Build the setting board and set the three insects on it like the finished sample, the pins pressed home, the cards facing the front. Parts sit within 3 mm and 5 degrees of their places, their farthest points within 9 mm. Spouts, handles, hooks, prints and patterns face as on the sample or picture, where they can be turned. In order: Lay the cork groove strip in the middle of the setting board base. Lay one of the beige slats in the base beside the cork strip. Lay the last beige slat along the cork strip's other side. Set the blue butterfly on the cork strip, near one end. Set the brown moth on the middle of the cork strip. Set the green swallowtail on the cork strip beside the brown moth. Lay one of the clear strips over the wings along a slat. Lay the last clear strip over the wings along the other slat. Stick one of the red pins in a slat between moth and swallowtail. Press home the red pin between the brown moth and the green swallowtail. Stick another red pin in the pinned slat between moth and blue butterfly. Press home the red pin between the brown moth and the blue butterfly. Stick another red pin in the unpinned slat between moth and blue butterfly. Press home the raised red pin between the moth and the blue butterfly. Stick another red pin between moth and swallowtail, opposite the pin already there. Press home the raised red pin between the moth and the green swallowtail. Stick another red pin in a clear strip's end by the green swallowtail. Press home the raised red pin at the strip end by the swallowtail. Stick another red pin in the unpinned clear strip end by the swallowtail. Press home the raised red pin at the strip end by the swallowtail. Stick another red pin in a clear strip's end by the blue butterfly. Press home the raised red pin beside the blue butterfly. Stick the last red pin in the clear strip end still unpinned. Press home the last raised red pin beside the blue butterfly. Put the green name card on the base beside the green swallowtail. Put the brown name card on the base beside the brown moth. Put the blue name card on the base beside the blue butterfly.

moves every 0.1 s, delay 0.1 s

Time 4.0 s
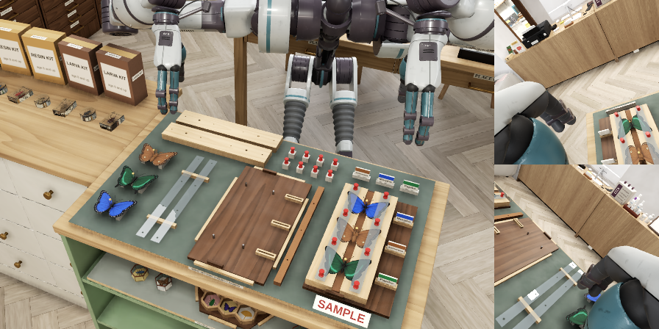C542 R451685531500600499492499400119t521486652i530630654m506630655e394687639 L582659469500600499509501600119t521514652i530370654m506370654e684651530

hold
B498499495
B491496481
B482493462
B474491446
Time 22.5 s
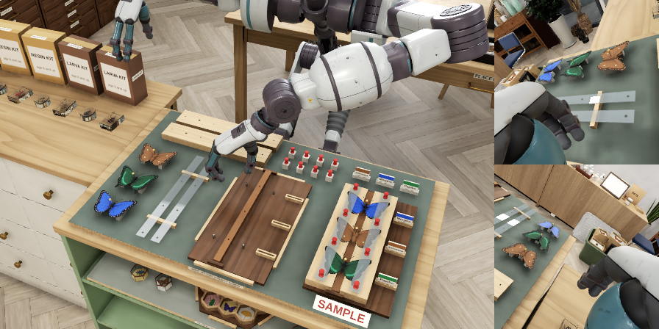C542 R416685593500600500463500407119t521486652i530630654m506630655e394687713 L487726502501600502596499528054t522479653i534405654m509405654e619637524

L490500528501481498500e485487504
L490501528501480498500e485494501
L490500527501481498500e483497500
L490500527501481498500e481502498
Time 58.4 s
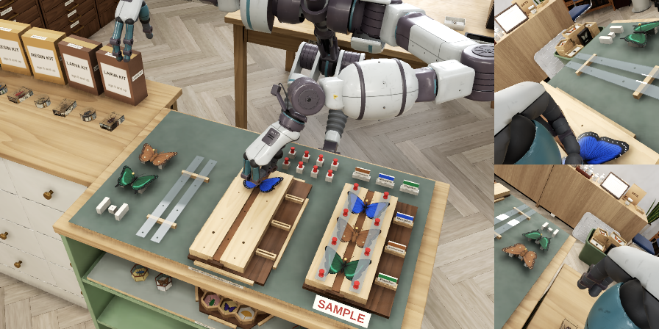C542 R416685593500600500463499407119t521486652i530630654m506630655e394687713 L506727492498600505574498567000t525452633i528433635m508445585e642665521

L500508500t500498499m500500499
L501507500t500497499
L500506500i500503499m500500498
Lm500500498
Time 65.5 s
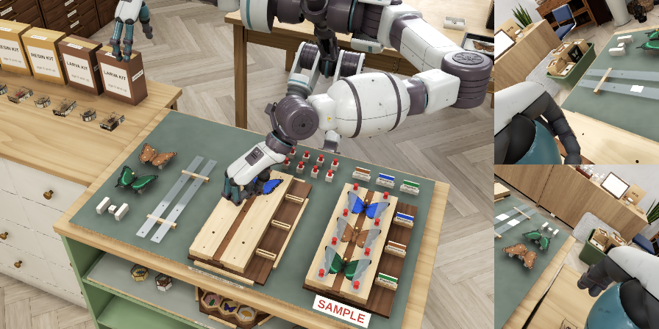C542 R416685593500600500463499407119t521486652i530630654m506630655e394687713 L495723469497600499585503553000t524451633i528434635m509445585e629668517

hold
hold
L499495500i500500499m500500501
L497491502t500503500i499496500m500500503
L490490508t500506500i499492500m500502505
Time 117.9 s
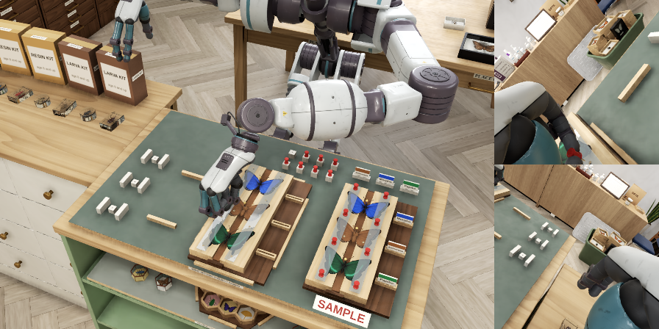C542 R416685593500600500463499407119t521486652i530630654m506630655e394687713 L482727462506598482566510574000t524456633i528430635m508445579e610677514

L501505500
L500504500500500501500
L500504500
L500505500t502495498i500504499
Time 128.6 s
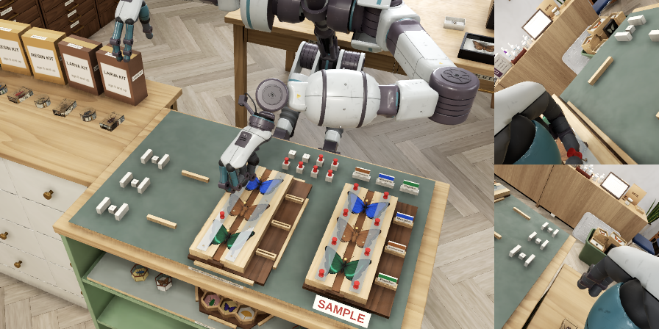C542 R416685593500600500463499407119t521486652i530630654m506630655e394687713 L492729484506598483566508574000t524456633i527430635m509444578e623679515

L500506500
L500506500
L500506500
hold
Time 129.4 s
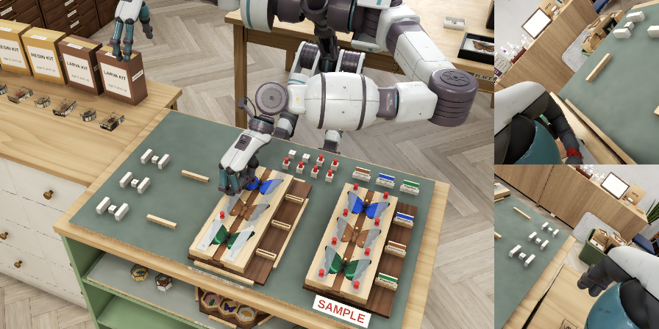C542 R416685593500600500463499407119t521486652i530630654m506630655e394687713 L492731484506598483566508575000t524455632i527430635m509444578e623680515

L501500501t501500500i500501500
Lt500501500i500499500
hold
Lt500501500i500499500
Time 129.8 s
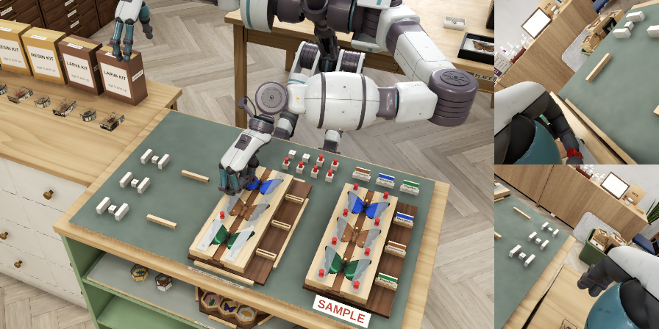C542 R416685593500600500463499407119t521486652i530630654m506630655e394687713 L492731484507598483566508574000t524457633i527429635m509444578e623680515

L500500499t500501500i500499500
L500495499t500505500i500495500
L500489500e500492500
L501486501503500500500t500503500i500497500e499491500
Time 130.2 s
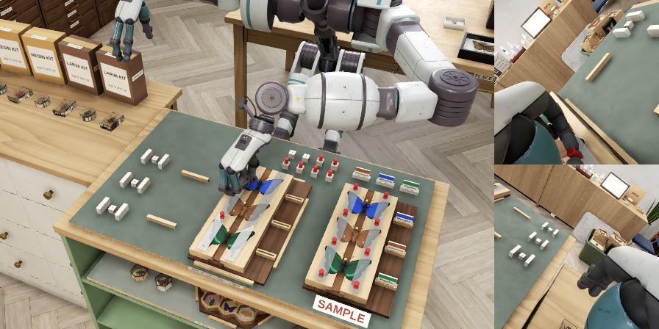C542 R416685592500600500463500407119t521486652i530630654m506630655e394687713 L492730484507598483566508574004t524459633i527426635m509444578e623679515

L503487502507500499500i499498500m500501506e499492500
L506490503510500499500m500502509e503493501
L508495505512500498500m500502509
L509499506511500499500t500500501m500500508
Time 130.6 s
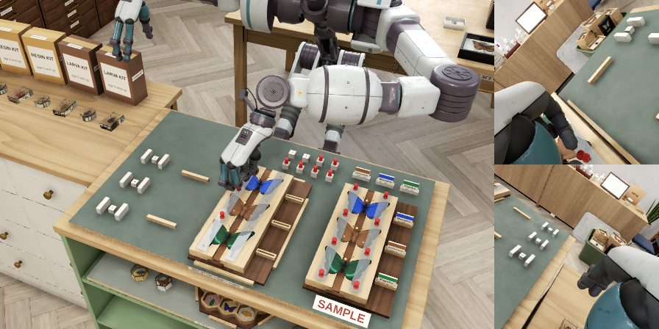C542 R416685593500600500463499407119t521486652i530630654m506630655e394687713 L494725486508599493566500575006t524461633i526423635m509446585e624676515

L507504505508500499500m500499506
L504506502504500499500
L501508500
L500509500m500500501
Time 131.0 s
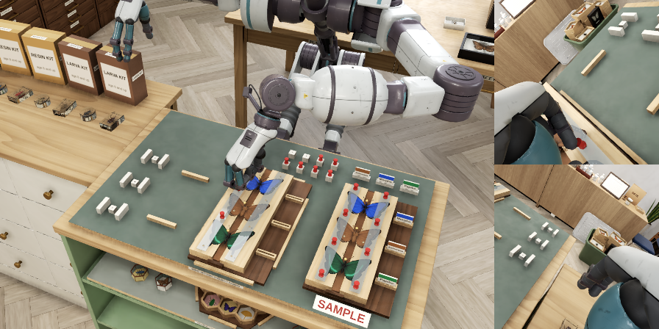C542 R416685593500600500463499407119t521486652i530630654m506630655e394687713 L497726488510600503566492574007t524461633i526423634m509445592e625677516

L500511500i500499502
L500511500i499498503
L500511499i499497503
Li499497503
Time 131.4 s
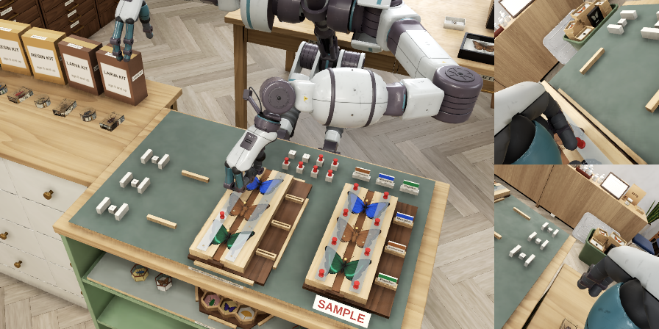C542 R416685593500600500463499407119t521486652i530630654m506630655e394687713 L496728487509600502566492574006t524461634i527424634m509446593e625679516

L500509500i499496504
hold
Li499495504
L501508500
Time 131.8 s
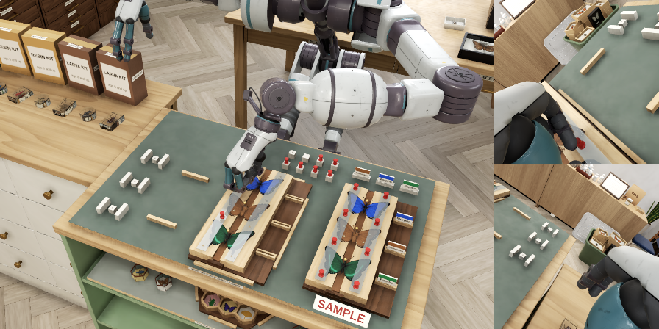C542 R416685593500600499463499407119t521486652i530630654m506630655e394687713 L496728487508600502566493574006t524461634i527424634m509446593e625679516

L501502500i499494505
L501495501
L505491503500501499500
L512489507498503500500i499496502e514492503
L523489514497505501500i500502498e527493506
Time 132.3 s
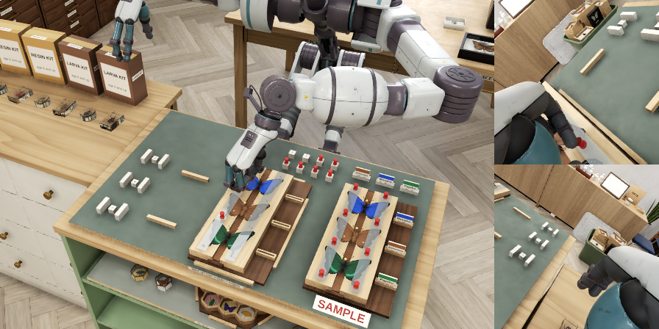C542 R416685592500600500463500407119t521486652i530630654m506630655e394687713 L498726488509600502567492574009t524461634i526419639m509446593e627677516

L532491520496505501500i500503497e537496509
L540494525496505501500i501504497e543500512
L544496527496506501500e549501516
L547499529497506500500e551502519
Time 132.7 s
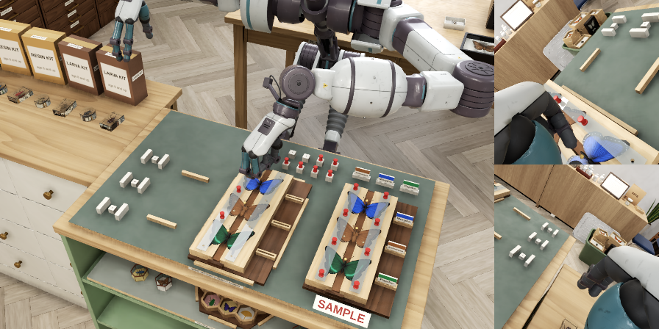C542 R416685593500600499463499407119t521486652i530630654m506630655e394687712 L511722496508600495572498569007t524461634i526422636m509446593e645677521

L548500530497505500500e552502522
L549503531497505501500e553505526
L548504529497506501500e554505530
L544507527497506501500e549506531
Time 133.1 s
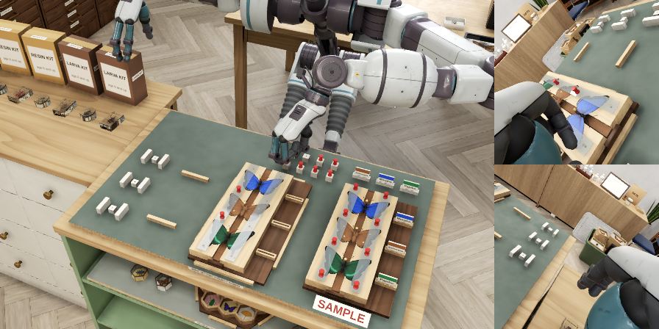C542 R416685593500600499463499407119t521486652i530630654m506630655e394687712 L531722508505599489578503563007t524461634i526422636m509446593e667678531

L538511524497505501500e544507530
L530515519497505500500
L523515514497505500500
L515519510497504500500
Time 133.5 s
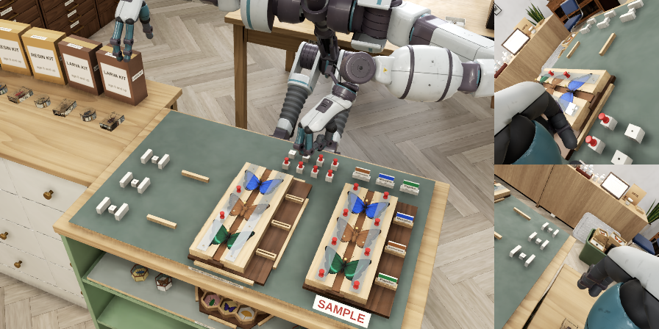C542 R416685593500600499463499407119t521486652i530630654m506630655e394687713 L546727517503598483582507557007t524461634i526422636m509446593e683681542

L509522506498503500500
L504520502
L501515500
L500508500
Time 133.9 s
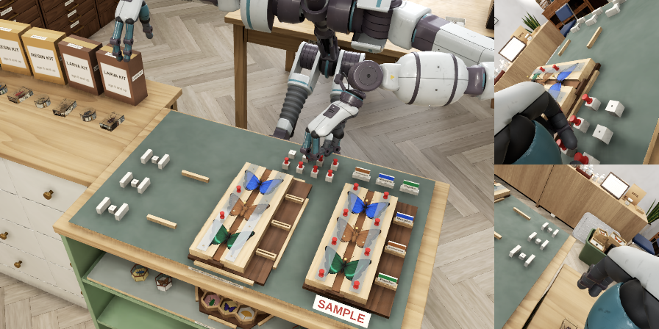C542 R416685593500600500463499407119t521486652i530630654m506630655e394687713 L549735519502598480584509553007t524461634i526422636m509446593e686685545

hold
hold
hold
Li500502500
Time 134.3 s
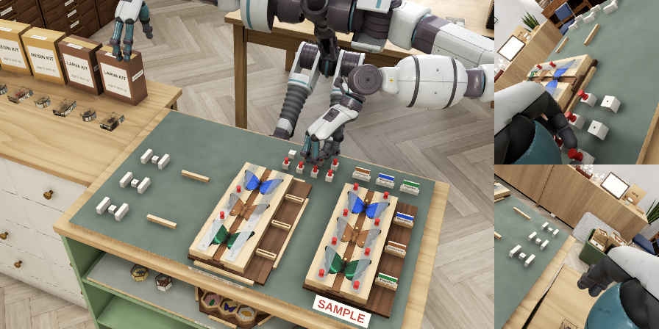C542 R416685593500600500463499407119t521486652i530630654m506630655e394687713 L549736519502598480584509553007t524461633i526422636m509446593e686685545

Lt500497500i500505500
hold
Lt500496500i501505500
Lt500496500i500500499
Li500500499
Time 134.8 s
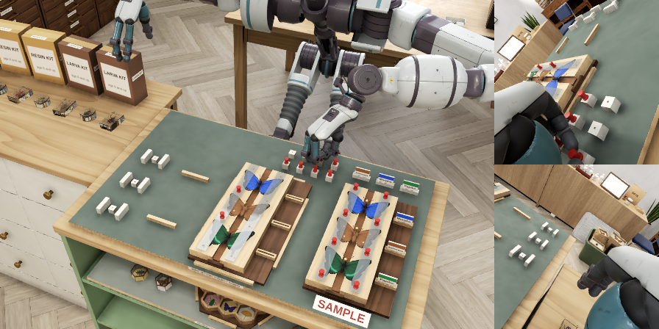C542 R416685593500600500463500407119t521486652i530630654m506630655e394687713 L549736518502598480584509553001t524457634i527426636m509446593e686685545

Lt500496500
Lt500496500
hold
Lt500501499i500501499
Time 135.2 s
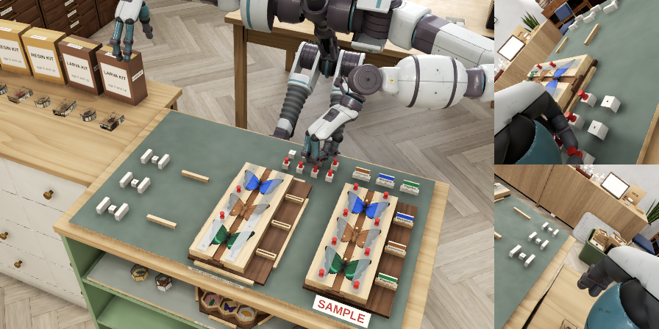C542 R416685593500600500463499407119t521486652i530630654m506630655e394687713 L549736519502598480584509553000t524454634i527425635m509446593e686685545

Lt501499498i501504498m500500498
Lt501497498i501506498m500501496
Lt501496498
Lm500500496
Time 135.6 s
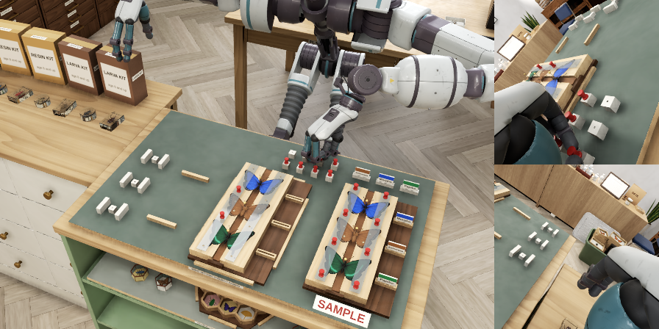C542 R416685593500600500463499407119t521486652i530630654m506630655e394687713 L549736519502598480584509553000t524454633i527428634m509446589e686685545

L500498500t501495498m500500496
L500492500m500500496
L499485499m500500496
L496481496500498500500m500500496
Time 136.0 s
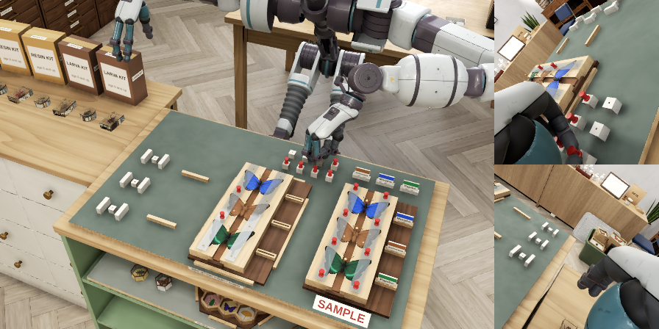C542 R416685593500600500463499407119t521486652i530630654m506630655e394687713 L549733518502598480584509553000t524454632i527428635m509446585e686684545

L492480492500497500500m500500496e490489491
L486482484500495500500
L480485477500494500500m500499497
L473490470500494500500
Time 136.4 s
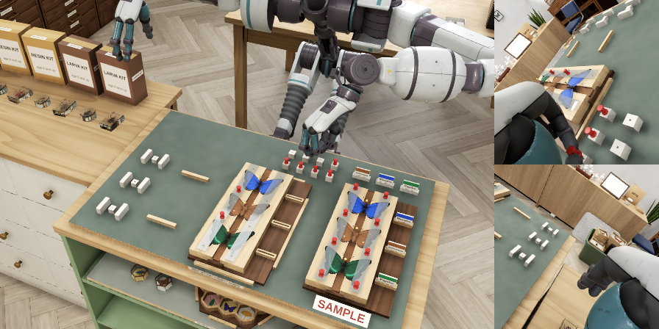C542 R416685593499600500463499407119t521486652i530630654m506630655e394687713 L544726513503598481581509559000t525453632i527428635m509446581e679681539

L468493464500494500500e465494474
L465495461500494500500
L463497459499494500500
L462499458499494500500
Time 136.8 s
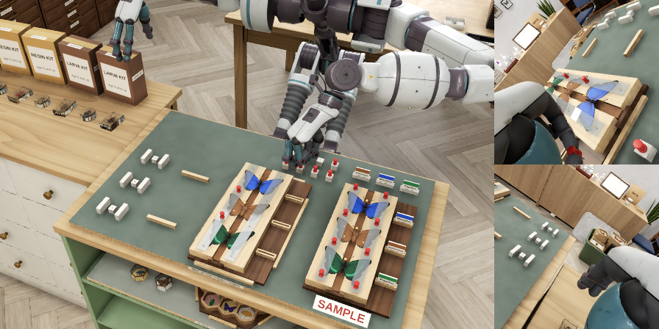C542 R416685593499600500463500407119t521486652i530630654m506630655e394687713 L530723498505598482575508565000t525453632i527428635m509445579e663679529

L463501458499494501500e456499479
L465501460498494501500e459499482
L469502464498494501500e462500485
L475504472499495501500e470501489
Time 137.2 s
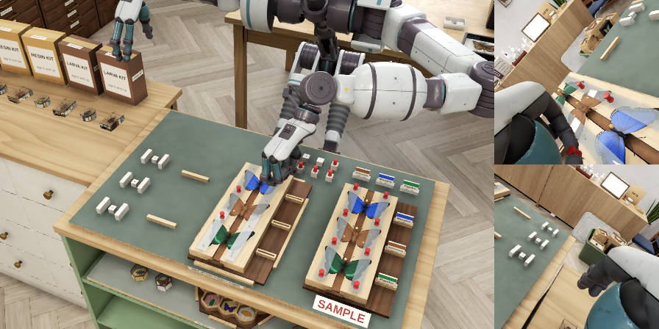C542 R416685593499600500463500407119t521486652i530630654m506630655e394687713 L515724482506598482569508571000t525453632i527428635m509445579e646679521

L482504479499495501500
L490506488
L496508495
L499506499499500500500
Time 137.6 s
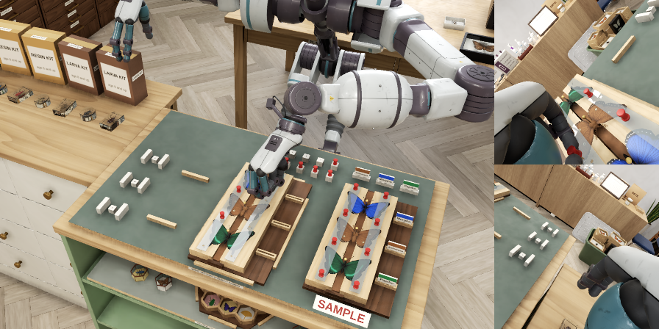C542 R416685593500600500463500407119t521486652i530630654m506630655e394687713 L510726476507598482566509574000t525453632i527428635m509445579e640680519

hold
L500500500
hold
hold
L501502500501500503500
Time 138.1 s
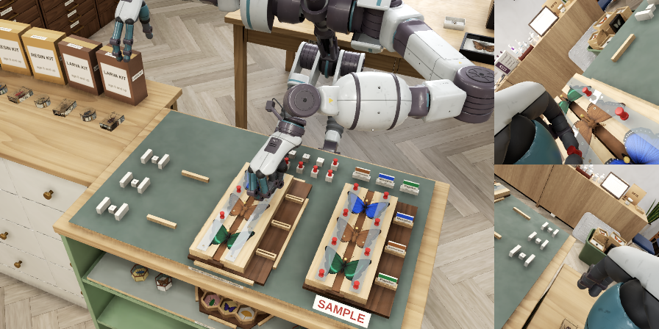C542 R416685593500600500463499407119t521486652i530630654m506630655e394687713 L510727476507598481566510574000t525453632i527428635m509445579e640681519

L501504501503500505500
L502505501
L501503500
L500503500
